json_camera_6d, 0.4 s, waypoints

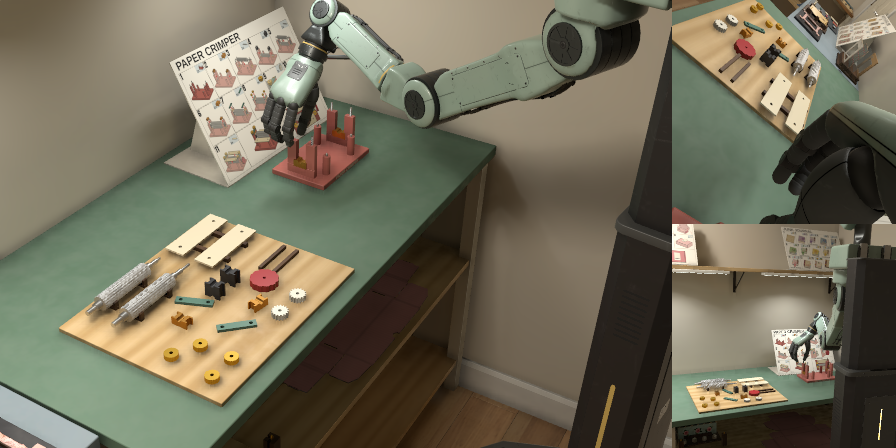R -91 -197 2036, -11 78 62, -55 47 -69, 34, tips 19 30 149, 27 82 150, 5 83 150, -16 83 145. Base. Camera 1099, 3 -83 -55
{"arm": {"position": [-0.091, -0.197, 2.036], "rotation": [0.825, 0.420, -0.379, -0.554, 0.466, -0.690], "gripper": 0.034, "thumb": [0.019, 0.030, 0.149], "index": [0.027, 0.082, 0.150], "middle": [0.005, 0.083, 0.150], "ring": [-0.016, 0.083, 0.145]}, "base": [0.000, 0.000, 0.000]}

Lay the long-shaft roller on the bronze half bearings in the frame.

{"arm": {"position": [-0.170, -0.108, 1.926], "rotation": [0.486, 0.558, -0.673, -0.868, 0.213, -0.450], "gripper": 0.038, "thumb": [0.019, 0.027, 0.149], "index": [0.027, 0.085, 0.150], "middle": [0.005, 0.085, 0.150], "ring": [-0.016, 0.085, 0.145]}, "base": [0.000, 0.000, 0.000]}
